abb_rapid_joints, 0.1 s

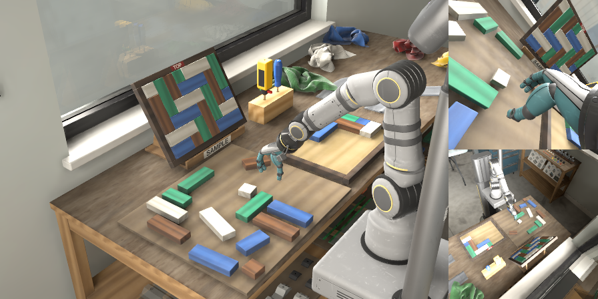R joints 24 2 18 133 -10 9 9, 451 -38 82, 0 -2 -100, 99 -12 0, 52, tips 13 7 105, 18 71 105, 3 71 105. Torso joints 482. Base. Camera -294 1040 959, 55 -65 -52, -78 -63 -3
MoveAbsJ [24.2,1.8,17.6,132.6,-10.3,8.9,9.2], vmax, fine, tool0;
g_MoveTo 51.6;
Set_thumb [12.8,6.9,104.6];
Set_index [18.1,70.9,105.5];
Set_middle [3.3,71.3,105.4];
Set_torso [481.7];
Set_base [0.0,0.0,0.0];

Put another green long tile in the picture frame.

MoveAbsJ [15.8,1.0,21.0,134.9,-27.2,7.9,31.2], vmax, fine, tool0;
g_MoveTo 51.8;
Set_thumb [12.7,7.5,103.8];
Set_index [18.1,70.3,105.5];
Set_middle [3.3,71.4,105.4];
Set_base [0.0,0.1,0.0];
